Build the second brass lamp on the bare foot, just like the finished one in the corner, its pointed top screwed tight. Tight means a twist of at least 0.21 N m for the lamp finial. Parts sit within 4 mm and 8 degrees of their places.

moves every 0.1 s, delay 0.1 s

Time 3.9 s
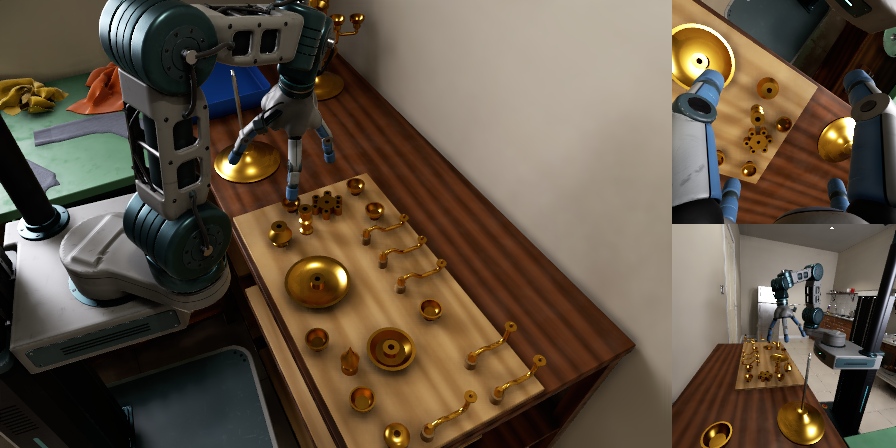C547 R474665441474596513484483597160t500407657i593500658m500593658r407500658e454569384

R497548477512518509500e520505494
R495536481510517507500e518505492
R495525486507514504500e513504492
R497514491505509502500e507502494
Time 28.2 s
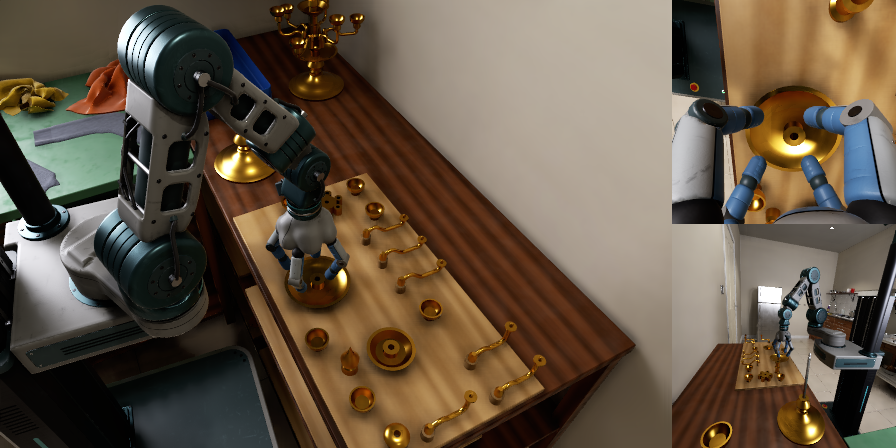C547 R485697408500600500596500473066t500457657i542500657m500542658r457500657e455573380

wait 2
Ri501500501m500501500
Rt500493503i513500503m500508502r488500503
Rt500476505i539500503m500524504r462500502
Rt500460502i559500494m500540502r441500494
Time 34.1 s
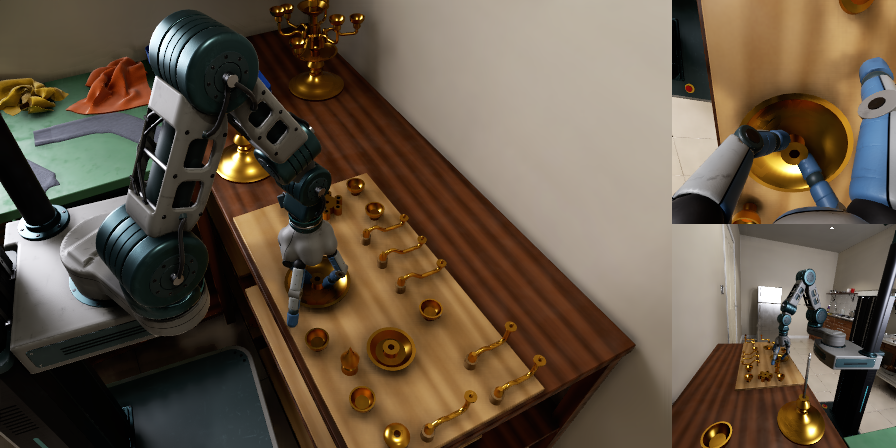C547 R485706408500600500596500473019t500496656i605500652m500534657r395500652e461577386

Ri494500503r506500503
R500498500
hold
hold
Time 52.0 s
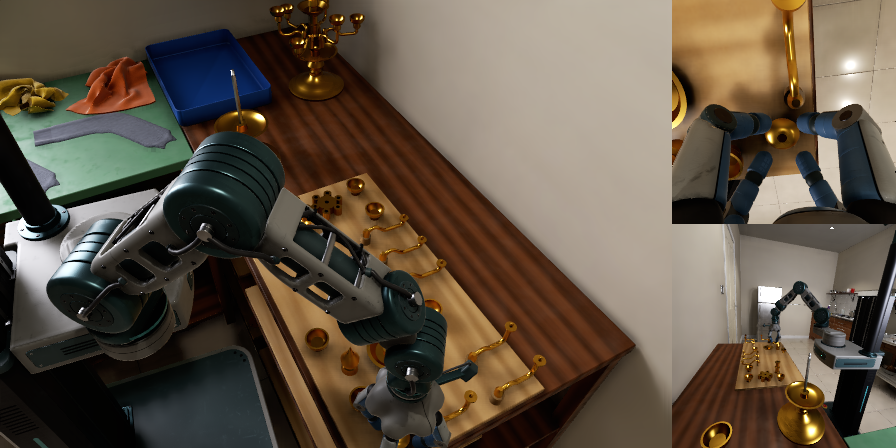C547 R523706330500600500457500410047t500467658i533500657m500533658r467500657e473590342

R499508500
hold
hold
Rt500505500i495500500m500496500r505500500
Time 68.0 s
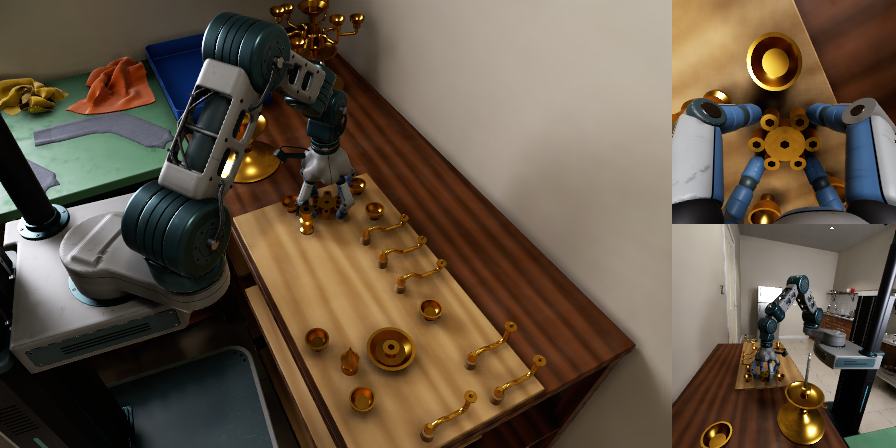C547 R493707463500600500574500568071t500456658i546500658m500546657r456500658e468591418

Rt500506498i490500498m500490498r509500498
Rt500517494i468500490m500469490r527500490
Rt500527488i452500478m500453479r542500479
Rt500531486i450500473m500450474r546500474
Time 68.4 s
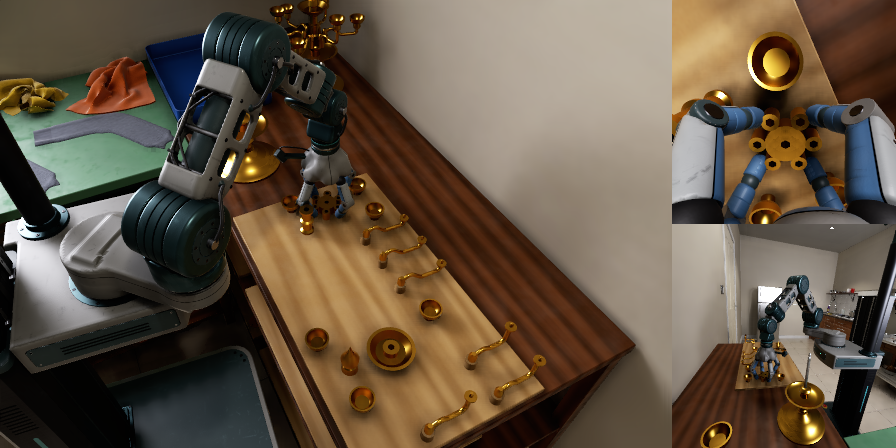C547 R493707463500600500574500568066t500460657i543500657m500544657r461500657e468591418

Ri451501474r545501475
Rt500529487i451501474r544501476
Ri452501475m501452475r543501476
Ri452501475m501452475r543501476
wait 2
Ri452501475m501452475r543501476
Rt500528488i452501475m501452475r543501476
R499499500i452502475m501452475r543502476
Ri452502475m502452475r543502476
Ri452502475m502452475r543502476
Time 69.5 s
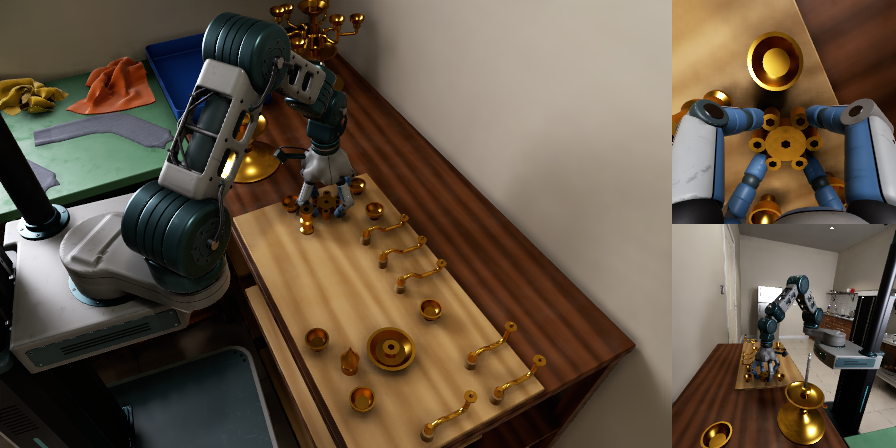C547 R493707463500600500574500568065t500460656i543500657m500544657r462500657e468591418

Ri452502475m502452475r543502477
Ri452502475m502452475r543502477
Ri452502474m502451475r543502476
R500496500i452502474m502452475r543502476
R500492500i452503474m502452475r543503476
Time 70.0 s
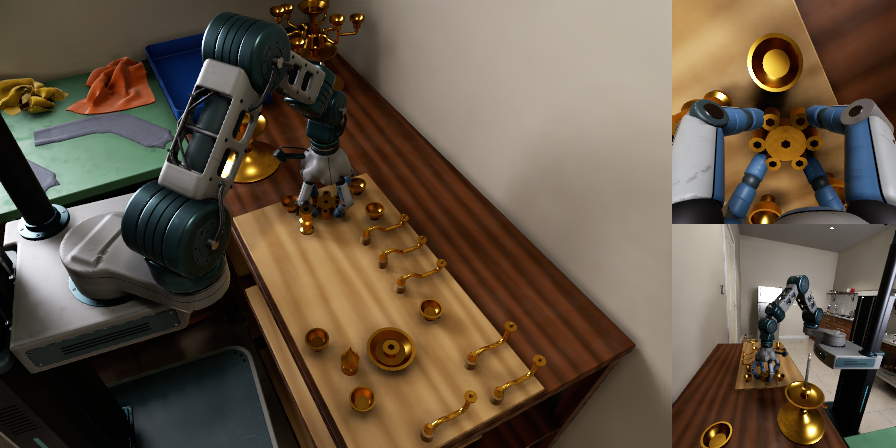C547 R493707463500600500574500568065t500460656i543500657m500544657r462500657e468591418

R499484501500499500500i452503475m502451475r543503477
R498476502500497500500i452503474m503451474r543503476
R494466506500494500500i452503474m503451474r542503476
R488458511500491500500i452503475m503452475r542503477
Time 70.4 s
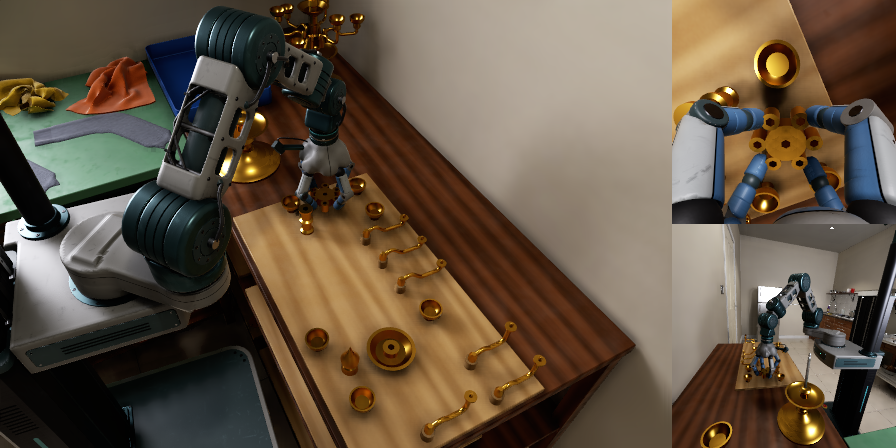C547 R491695465500600500569500572065t500460656i543500657m500544657r462500656e465586415

R482455516500489500500i452503475m503452475r542503477
R477456520500489500500i452503474m503451474r542503477
R474457523500489500500i452503474m503451474r542503477
R472459524500489500500i452503474m503451474r542503477
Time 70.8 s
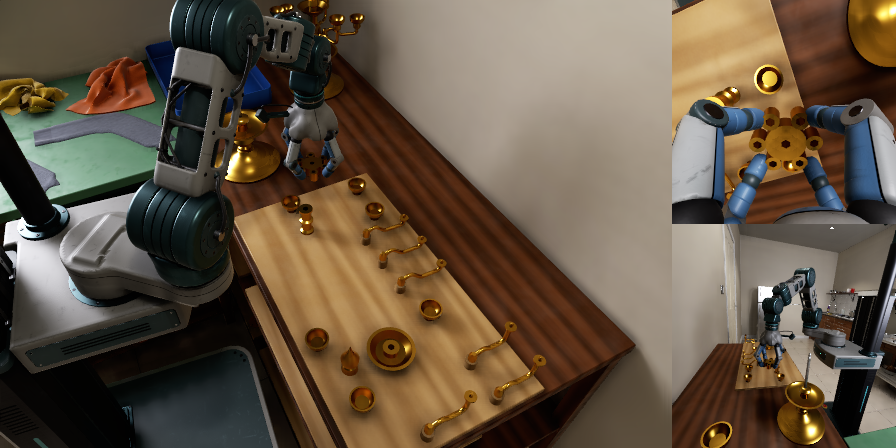C547 R483679472501600500558499581064t500460656i543500657m500544657r462500656e458579413

R471460525500488500500i452503474m503451474r542503477
R471462526499488501500i452503474m503451474r542503477
R470462527500489501500t500527489i452503474m503451475r541503478e491499511
R470463527500489500500i452503474m503451474r541503478e490500512
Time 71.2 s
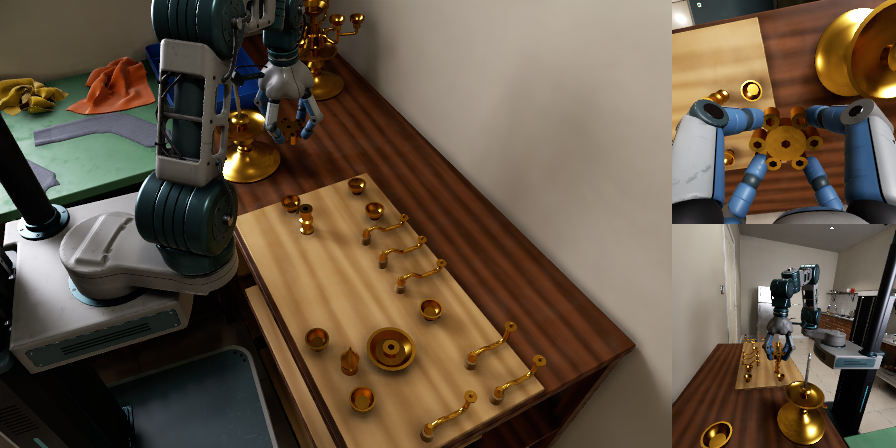C547 R471663483500600500544500590065t500460656i543500657m500544657r462500656e454577416

R470462526500489500500i452503474m503451474r541504478
R470463527500488500500i452504474m503451474r541504478
R470464527500488500500i452504474m503451474r541504478
R469464527500489500500i452504474m504451474r541504478
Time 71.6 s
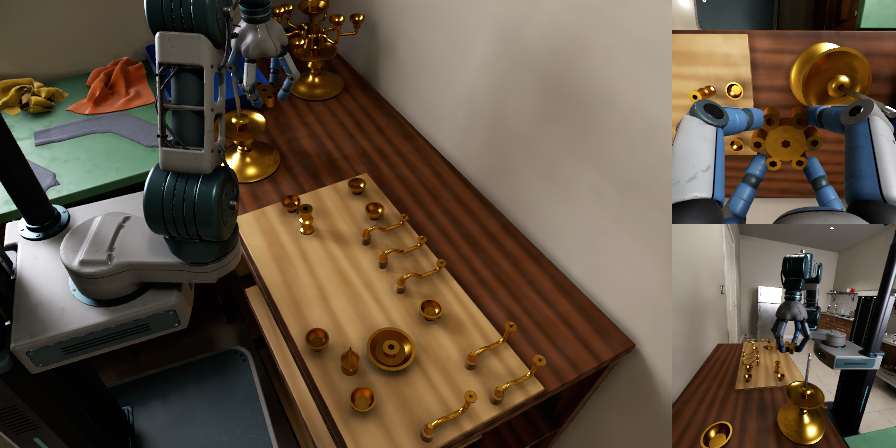C547 R458647494500600500528500596065t500460656i543500657m500544657r462500656e449576423

R468466528500489500500i452504474m504451474r541504478
R468471528500489500500i452504474m504451474r541504478
R471483525500491500500i452504474m504451474r541504478
R478499518500494500500i452504474m504451474r540504479
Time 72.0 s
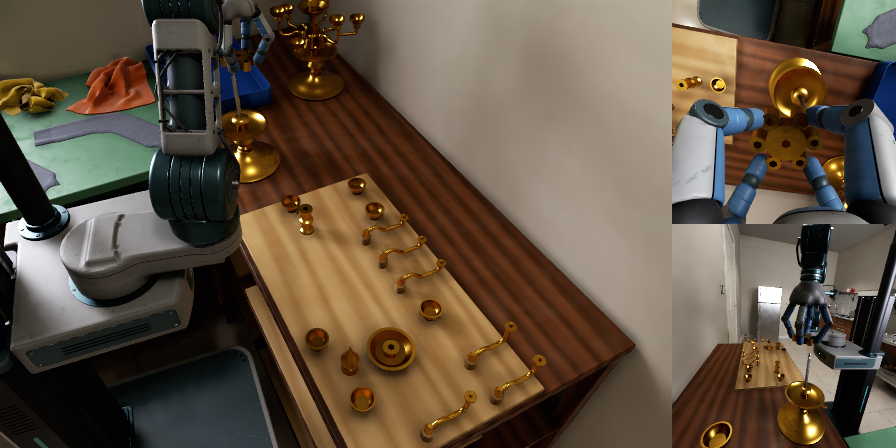C547 R445636506500600500513500599065t500460656i543500657m500544657r462500656e444577434

R487510511i452504474m504451474r540504479
R495511504501499500500t500526490i452504474m504451474r540504479
R499507500i452504474m504451474r540504479
R500502499i452504474m504451474r540504479
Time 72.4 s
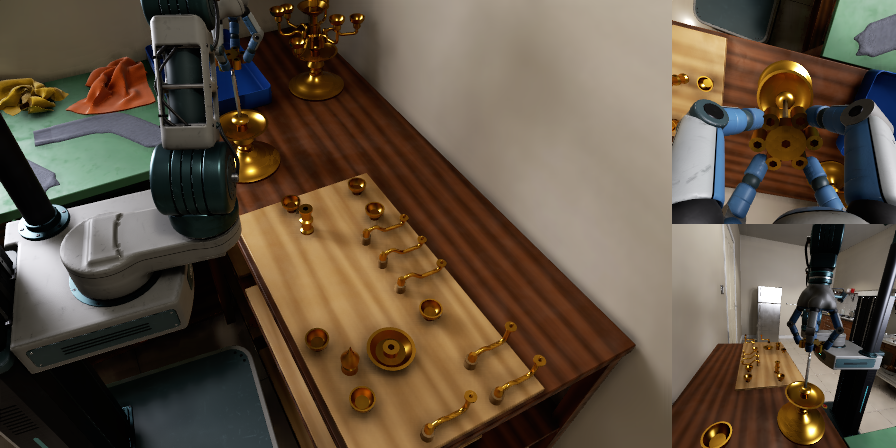C547 R441640509500600500510500600065t500460656i543500657m500544657r462500656e443579437

Ri452504474m504451474r540504479
R500499500i452504474m504451474r540505479
Ri452504474m504451474r540505480
Ri452504474m504451474r540505480
Ri452504473m504451473r539505479
R501499499i452505473m505451473r539505479
Ri452505474m505451474r539505480
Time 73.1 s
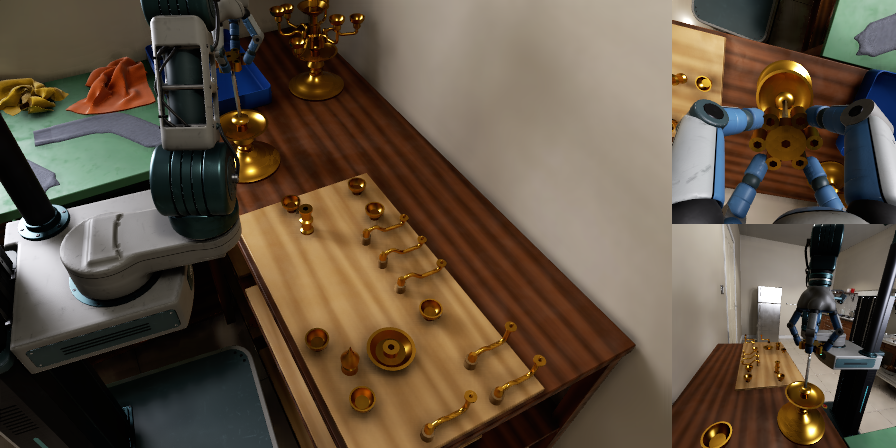C547 R441640509500600500510500600065t500460656i543500657m500544657r462500656e443579437

Ri452505474m505451474r539505480
Ri452505474m505451474r539505480
Ri452505474m505451474r539505480
Rt501526490i452505474m505451474r539505480
Ri452505474m505451474r539505480
R500501500500501500500i452505474m505451474r539505480
R501503501i452505474m505451474r539505481
R501504501500502501500t501525491i452505474m505451474r538505481
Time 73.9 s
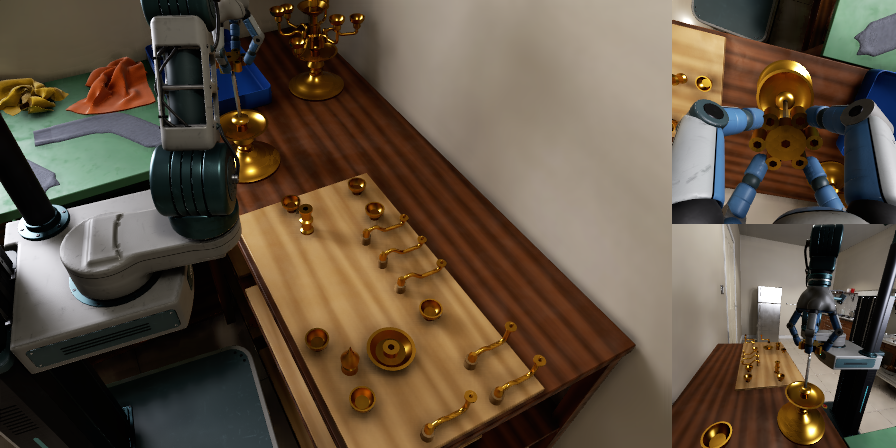C547 R441641509500600500511500599065t500460656i543500657m500544657r462500657e443579437

R501504500i452505474m505451474r538505481
R501504500i452505474m505451474r538506481
R500504500i452505473m505451473r538506480
R500504500i452505473m505451473r538506481
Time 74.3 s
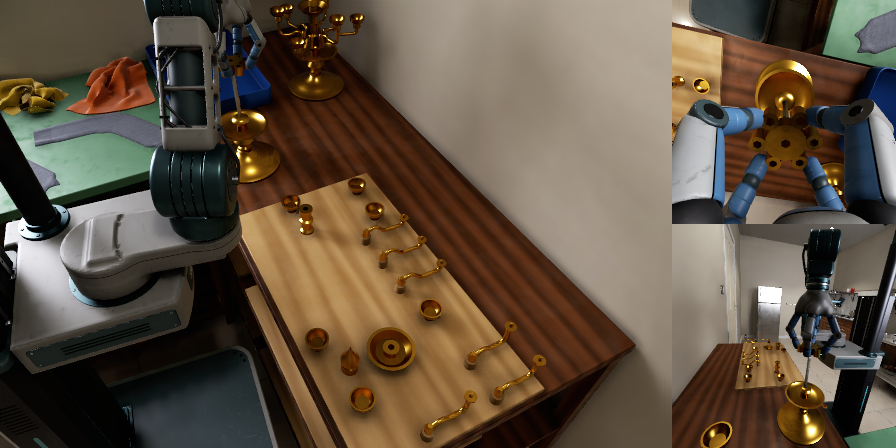C547 R442644509499600500512500599065t500460656i543500657m500544657r462500657e444579437

R500504499i452505473m505451473r538506481
R500504499i452505474m505451474r538506481e501504499
R500504500i452505474m506452474r538506481
R500504500i452505474m506452474r538506481
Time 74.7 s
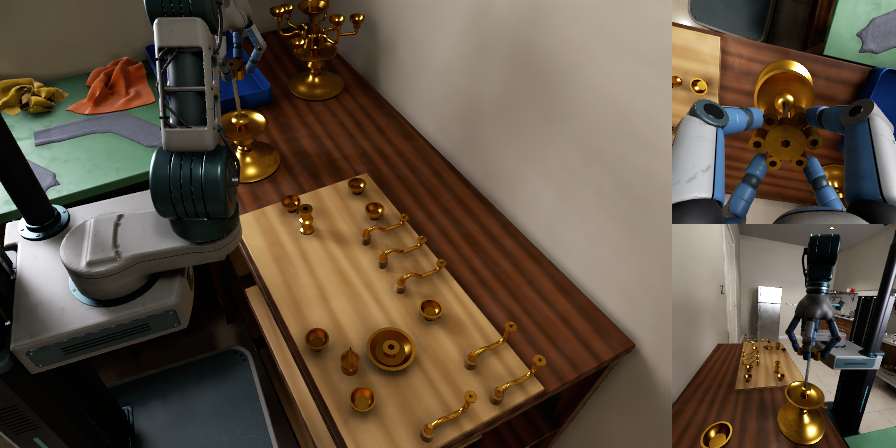C547 R442646509499600500512500599065t500460656i543500657m500544657r462500657e444581437

R499504500i452505473m506451473r538506481
R499504499i452505473m506451473r537506481
R500504499t501525491i452506474m506451474r537506482
R500498500t501525491i452506474m506452474r537506482
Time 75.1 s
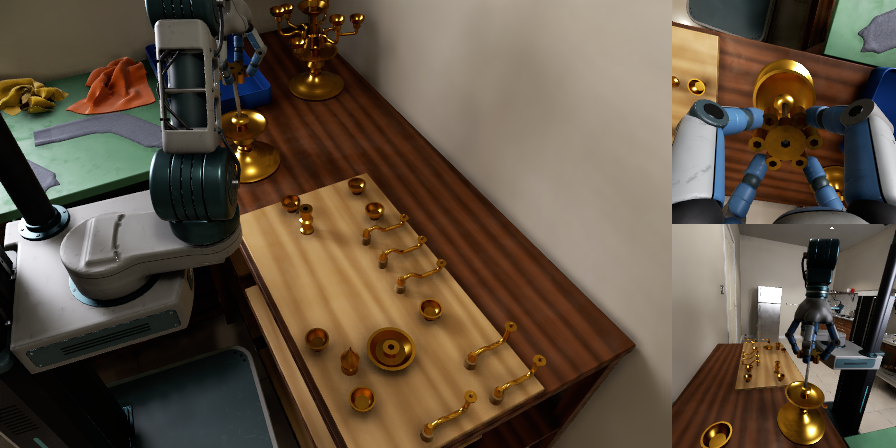C547 R442648510499600501512500599065t500460656i543500657m500544657r462500657e444581437

R500498499t501525491i452506474m506452474r537506482
Rt501525491i452506474m506451474r537506482
Rt501525491i452506474m506451474r537506482
Rt501525491i452506474m506451474r537506482
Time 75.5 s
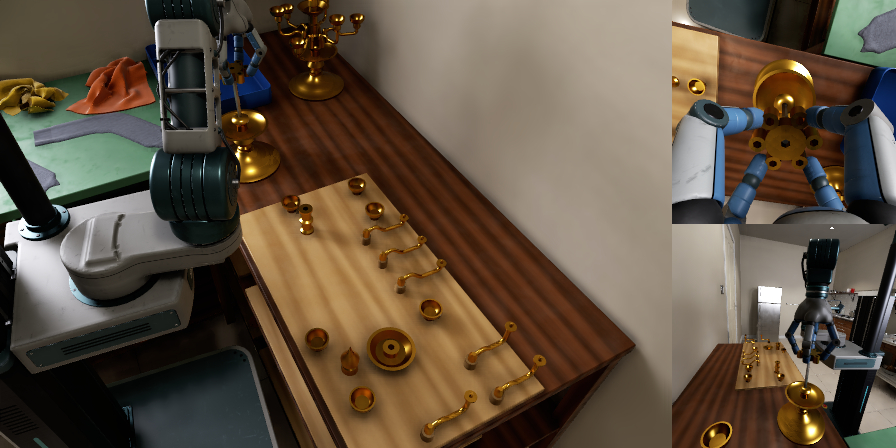C547 R442648510499600500512500599065t500460656i542500657m500544657r462500657e444581437

Rt501525491i452506474m506451474r537506482
Rt501525491i452506474m506451474r537506482
R500499499500502500500t501525491i452506474m506451474r537506482
R500500499500504500500t501525491i452506474m506451474r537507482
R500500499500505500500i452506474m506451474r536507482
R500499499500504500500t501524491i452506473m506451473r536507482
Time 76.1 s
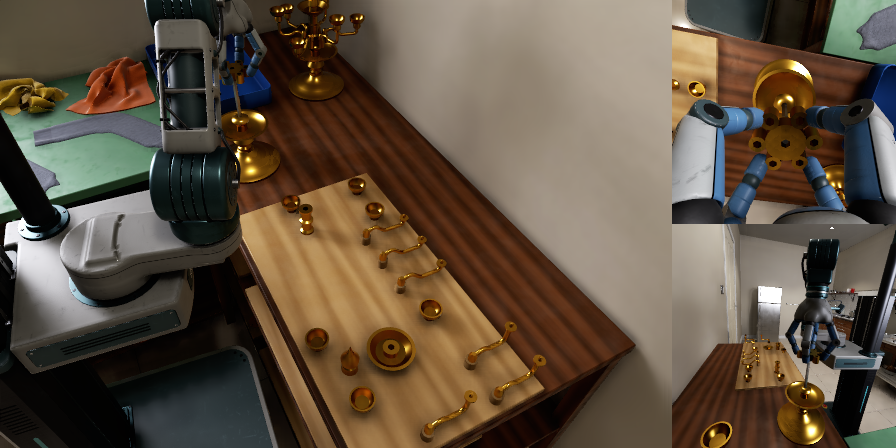C547 R442648509499600501517499599065t500460656i542500657m500544657r462500657e444581437

R500499499500504500500t501524491i452506473m506451473r536507482
R499499499500505500500t501524491i452506473m506451473r536507482
R499499499500505500500t501524491i452506473m507451473r536507482
R500500500500505500500t501524491i452506473m507451473r536507482
